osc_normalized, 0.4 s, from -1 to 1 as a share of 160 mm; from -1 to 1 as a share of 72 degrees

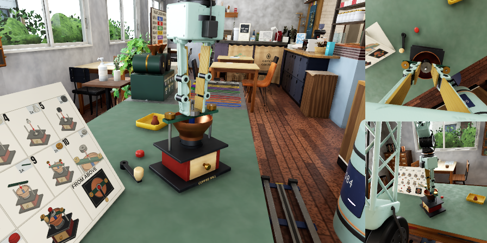R 592 40 201, 0 0 -100, -67 -75 0, 38. Camera 503 674 380, 17 -93 -34, -98 -19 2

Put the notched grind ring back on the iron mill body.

[0.000, 0.000, 0.000, 0.000, 0.000, 0.000, 0.36]
